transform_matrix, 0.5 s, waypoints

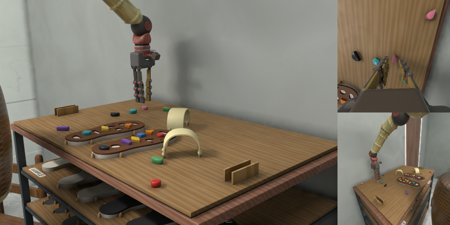R 766 -28 66, -1 -1 -100, 100 -2 -1, 32. Base. Camera -279 -1153 369, 71 67 -24, 68 -73 -3
matrix: 0.019 1.000 -0.012 0.766 1.000 -0.019 -0.006 -0.028 -0.006 -0.011 -1.000 0.066; gripper: 0.032
base: 0.000 0.000 0.000

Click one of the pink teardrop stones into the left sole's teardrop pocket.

matrix: 0.034 0.999 -0.001 0.769 0.999 -0.034 0.004 -0.030 0.004 -0.001 -1.000 0.040
